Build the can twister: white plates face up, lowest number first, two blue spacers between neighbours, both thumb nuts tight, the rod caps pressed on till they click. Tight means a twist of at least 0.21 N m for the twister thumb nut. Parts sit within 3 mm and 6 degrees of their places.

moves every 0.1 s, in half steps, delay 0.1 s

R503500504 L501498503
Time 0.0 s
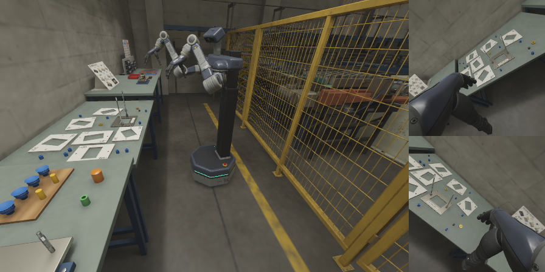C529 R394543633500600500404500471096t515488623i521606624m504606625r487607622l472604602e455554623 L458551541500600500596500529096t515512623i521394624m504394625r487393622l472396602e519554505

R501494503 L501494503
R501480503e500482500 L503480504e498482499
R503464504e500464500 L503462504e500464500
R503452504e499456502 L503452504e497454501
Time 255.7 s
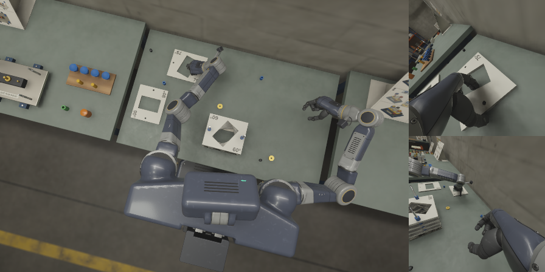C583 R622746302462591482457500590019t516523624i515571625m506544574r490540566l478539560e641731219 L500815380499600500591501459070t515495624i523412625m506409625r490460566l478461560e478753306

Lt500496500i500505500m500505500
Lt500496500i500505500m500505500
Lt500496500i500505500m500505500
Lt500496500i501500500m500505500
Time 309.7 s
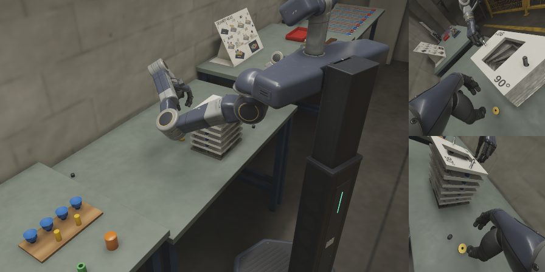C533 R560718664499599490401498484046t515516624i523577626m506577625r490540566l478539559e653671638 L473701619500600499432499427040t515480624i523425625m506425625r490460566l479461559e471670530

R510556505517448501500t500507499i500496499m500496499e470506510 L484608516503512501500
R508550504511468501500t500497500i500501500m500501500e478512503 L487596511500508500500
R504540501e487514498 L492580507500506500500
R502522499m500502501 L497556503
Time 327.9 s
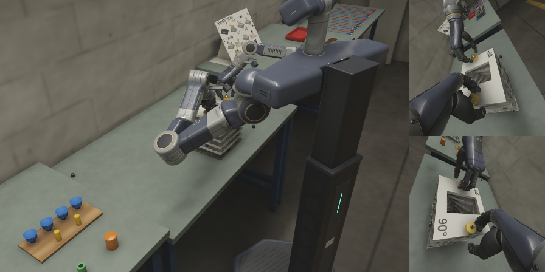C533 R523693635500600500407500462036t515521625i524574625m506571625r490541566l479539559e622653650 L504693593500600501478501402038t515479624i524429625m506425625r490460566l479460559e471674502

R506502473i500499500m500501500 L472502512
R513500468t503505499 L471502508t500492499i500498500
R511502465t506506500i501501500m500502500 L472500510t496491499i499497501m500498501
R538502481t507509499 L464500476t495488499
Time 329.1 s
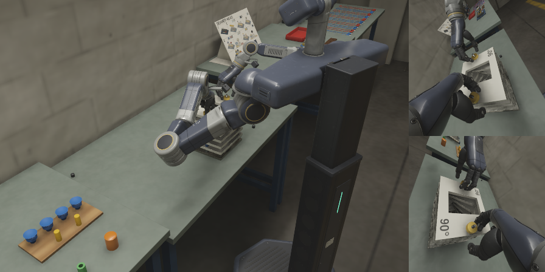C533 R524693635500600500407500462039t515521624i525577626m506572625r490541566l479539559e624653650 L503693592500600501478501402039t515479625i523428625m506423626r490460566l479460559e472674500

R497502484m500501500 L491502511i500498500
Li500497500m500499500
Rm500502501
Ri501501501m500502501 Li500496501
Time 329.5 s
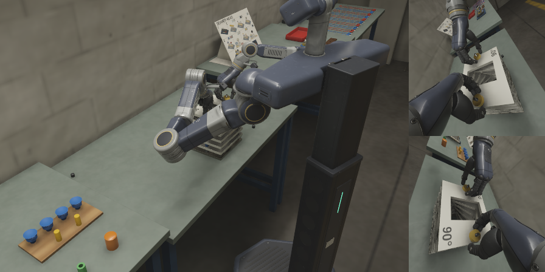C533 R523693631500600500407500463035t515521625i523570625m506572625r490541566l479539559e623652650 L501693595501600500478500402036t515479624i523429625m507429625r490460566l479460559e471674503

Ri501502501
R497500499m500502501 L503502501i501496501
R477502501i501503501 L516502516i501496501
R461502505m500502500 L526504527498502501500e489488537
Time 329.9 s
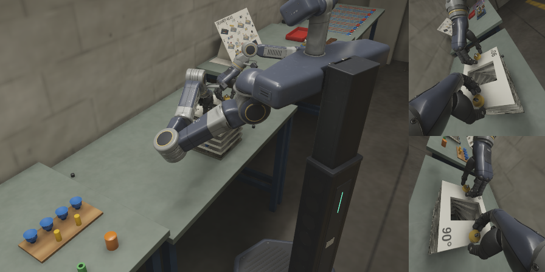C533 R523693631500600500407500463036t515521625i523571625m506573625r490541566l479539559e622652650 L501693596500600500478500402037t515479624i523428625m506427625r490460566l479460559e471674503

R482502498i501504500m500502500 L507504515t501499500i500496500
R508504485t500507499m500502500 L482504502
R511504471t502508499i500503500m500499500 L473504507t500491499
R509502465t504509499 L470504510t497490499i500498501
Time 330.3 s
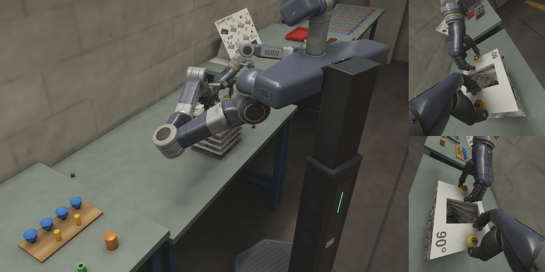C533 R520693630500600500407500463044t512515625i524574625m506575626r490541566l479539559e619652650 L502693599501600499477500403045t518486625i524426625m506427625r490460566l479460559e470672507

R537502479t506511499e534500501 L463504477t496487499
R564502502t506513499e565502499 L465504440t497485499
R541504520t507510499i500498500 L500504449t499495499i499502500
R498504532t501500500i500497500 L537504479t500502500i499506499
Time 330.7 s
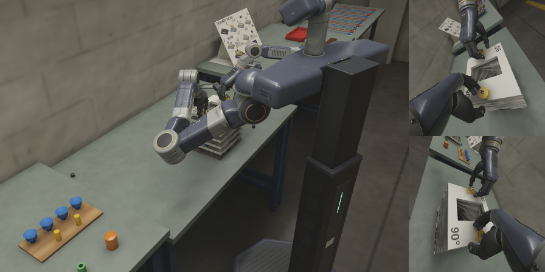C533 R528693628499600500407499463037t516524624i524576626m507577626r490541566l479539559e627652650 L495693593501600501477501403037t515475624i525420626m506427625r490460566l479460559e471673500

R488504551t499496501i500498500 L550504485t500505500i500507499
R491504554t498495501m499495499 L547504484i500510499
R470504512i499496499m499496499 L537504517i500509500
R450502471i498493499m500499500e441488501 L520504554i500505500m501507500e482484565
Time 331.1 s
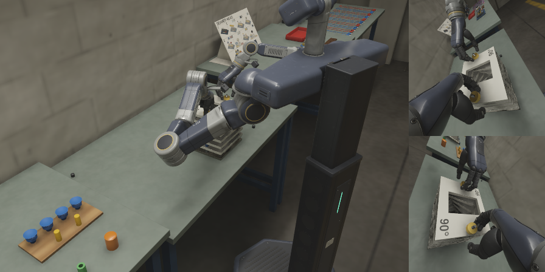C533 R524693636500600499407499462038t516521625i525577626m506573625r490541566l479539559e625653650 L503693592500600501478501402040t514479624i523428625m506422625r490460566l479460559e472675499

R470502462t499499500m500501500 L493504542m501504500e486484541
R506502473 L474504511i500498500
R511502469t503505499 L468504506t498495500i500497500
R507502464i500501501 L465504510t494494500i500496500m500499500
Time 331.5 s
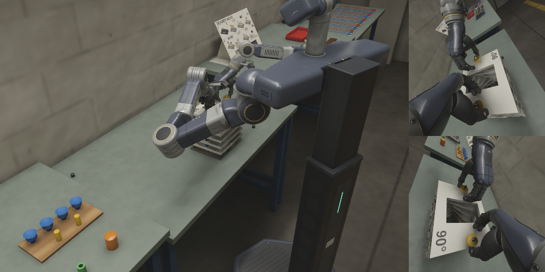C533 R520693630500600500407500463041t510516625i523571625m506573625r490541566l479539559e619652650 L503693599501600499477499403039t520484624i524431625m507429625r490460566l479460559e470672507

R535502480t507508500i500502501 L461504477t493490500
R565502504t507512500e565502499 L463504441t494487499i500496501m499498501
R541504520t506510499e540500499 L500502449t498495500
R501504534t500501500e496504499 L537504479t501501500m499499501
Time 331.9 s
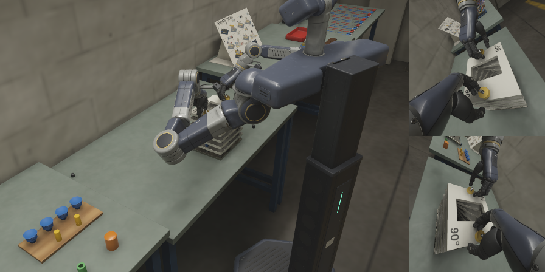C533 R528693628499600500407499463038t517522624i523575626m506576626r490541566l479539559e626652650 L495693593501600500478501403037t513477624i524423626m506428625r490460566l479460559e471673500

R489504550t498497500 L554504484t502503500i501505500m500499500
R492504551m499495500 L551504483i501508500
R472504516i499497499 L540506518i500508499m501503499
R451504472t499499500i499494499m500499500 L519506555i500505499m501507499
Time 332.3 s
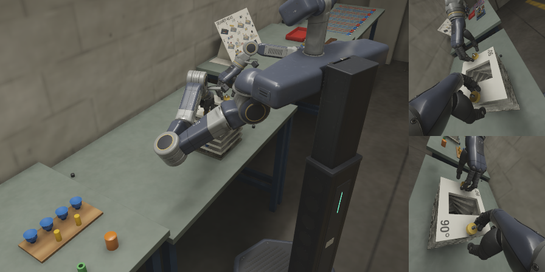C533 R525693635500600499407499462039t516521624i525578626m506573625r490541566l479539559e625653650 L502693591500600501478501402042t515479624i524425626m505420626r490460566l479460559e472674499

R471502463m500501500e462490500 L491504543m501503500
R504502473m500503500e503490501 L472504512500500500500i501498501e496492501
R511502469t503505500 L469504508t499493500i500497501
R511502463t506506500i500501500 L470504510t496491499i500496501
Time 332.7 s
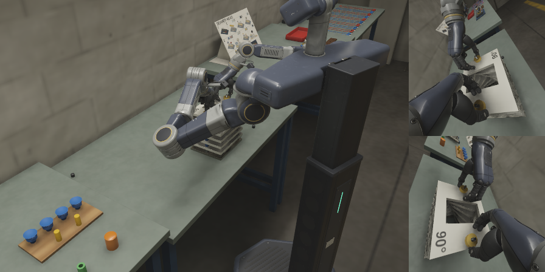C533 R520693630500600500407500463042t510515624i523571625m506573625r490541566l479539559e619651650 L502693599501600500477500403042t519486625i524431625m507428625r490460566l479460559e470673507

R537502479t507509500i500502501 L464504476t495488498
R565502504t507511499m500499500 L465504440t496486498i500495500m500499500
R541502522t506509499 L498504450t499495499
R499504534t500501500e494500500 L535504480t501502501i499502500
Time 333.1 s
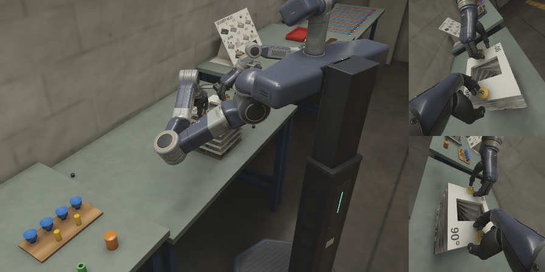C533 R527693627499600500407499463038t516521624i524575626m506574625r490541566l479539559e626652650 L495693594501600501477501403036t514477624i525424626m507428625r490460566l479460559e472674500

R488504551t498498501e484494501 L552504485t501504501i500505500
R492504551t498497501m499495500 L551504483i500509500
R471504514m500498500 L540504518i500508499
R451504472t499499500i499494499 L519504555i500505499m501508499e480482566
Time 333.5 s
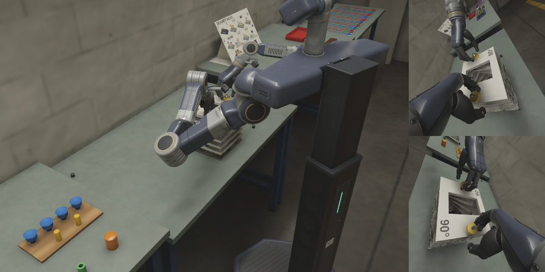C533 R525693635500600499407499462039t516521625i525578626m506573625r490541566l479539559e625652650 L502693591500600501478501402042t515479624i523425626m505420626r490460566l479460559e472675499

R471502463m500501500 L491504543i501501500
R506502473 L474504511i501499501
R513502468 L470502506t499492499i500497501
R509502463t506505499i500501500e503492501 L469504508t496491499i500497501m500499501
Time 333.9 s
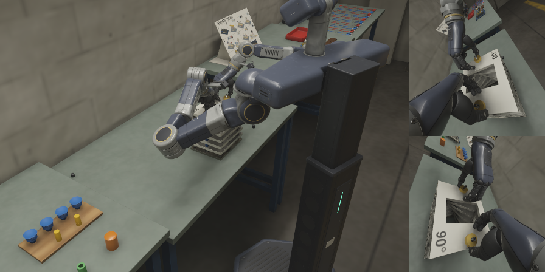C533 R519693631500600500407500463040t510517625i524572625m506573625r490541566l479539559e619652650 L502693599501600500477500403042t519486625i524431625m506429625r490460566l479460559e470673507

R537502479t507508499m501501500 L463504477t495489499i499496501m500498501
R565502504t507511499i500502500 L462504443t495486498
R539502521t506509499 L499504452t499495499i499498500m500499500
R498502532t500501500 L537504479t501502501i499502500e502498493
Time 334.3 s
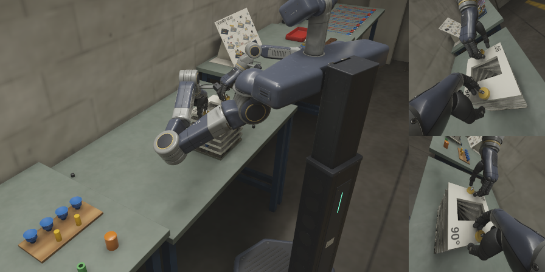C533 R527693627500600500407500463038t516521624i524574625m507574625r490541566l479539559e626652650 L495693595501600501477501403037t514477624i524424626m507427626r490460566l479460559e472674500

R488504551t498498501m499496500 L554504484t501504501
R498504556t498497501m498495500 L549504475i501508500
R508502535m499497500 L536504475i501508499
Rt499499500i499493500m499498500 L521504482m501509499
